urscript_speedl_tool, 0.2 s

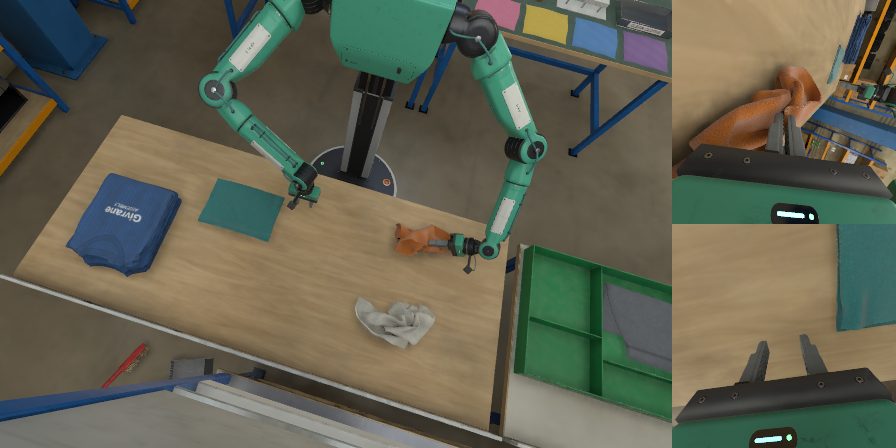R -30 1233 584, 0 100 0, -96 0 28, 43. L 480 1263 438, -84 49 24, -47 -87 14, 4. Base. Camera 2123, 7 93 37, 100 -8 0

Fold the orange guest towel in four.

speedl(in_tool([0.000, 0.000, 0.000, 0.00, 0.00, 0.00]), a=5) # right
rq_move(156) # right
speedl(in_tool([0.001, -0.003, -0.002, 0.00, 0.00, 0.00]), a=5) # left
rq_move(241) # left
set_base([0.000, 0.000, 0.00])
